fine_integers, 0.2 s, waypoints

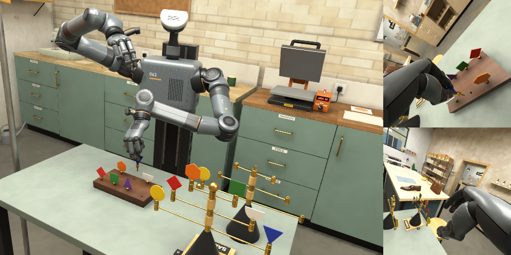R 553 -4 469, 26 46 -85, 83 34 44, 46, tips 17 16 123, 26 78 124, 6 78 124, -13 40 67. L 525 13 128, 5 25 -97, -99 16 -1, 0, tips 16 -39 123, 24 -52 125, 6 -54 124, -13 -40 64. Camera 1489 382 645, -92 -16 -35, -21 97 10
55270,-382,46883,-15800,-25588,-8542,4600,1699,1551,12342,2639,7799,12423,560,7803,12420,-1308,3999,6671,52468,1309,12830,-19023,22332,2373,0,1645,-3856,12303,2393,-5223,12492,560,-5383,12402,-1316,-4016,6364

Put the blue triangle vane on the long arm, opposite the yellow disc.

55250,-333,46875,-15807,-25597,-8522,4656,1707,1500,12350,2620,7804,12420,560,7819,12425,-1299,3997,6598,52499,4455,16914,-18928,22408,2350,22,1744,-4852,12012,2293,-4526,12283,560,-4902,12220,-1315,-4017,6129
